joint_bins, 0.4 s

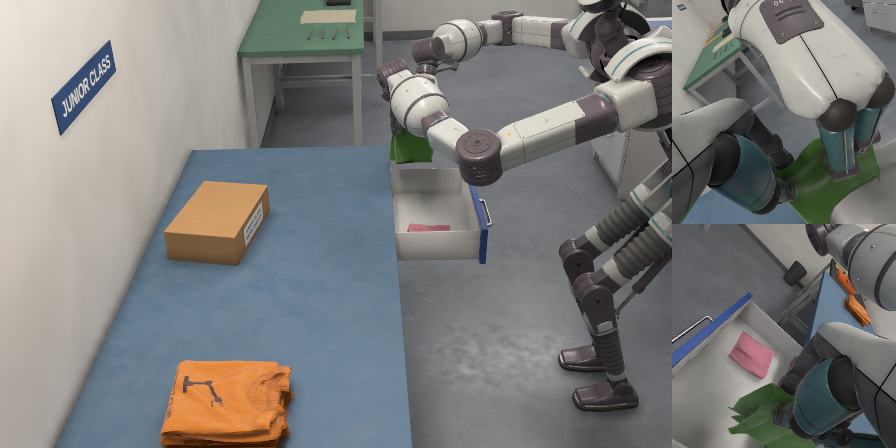R joints 98 65 -70 117 102 -59 -49, 630 -198 927, 19 2 -98, -1 100 2, 0, tips 20 45 154, 29 65 155, 5 63 156. L joints 102 15 -69 87 86 -70 -24, 713 -197 928, 0 0 -100, 0 100 0, 0, tips 22 -46 153, 34 -64 155, 6 -64 154. Torso joints 394. Base. Camera 835 2038 1892, 4 -86 -51, -100 -2 -4

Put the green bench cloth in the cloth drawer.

118 148 130 137 135 133 113 0 128 128 128 128 128 128 128 128 128 126 120 120 134 118 135 143 0 128 128 128 128 128 128 128 128 128 127 128 128 128
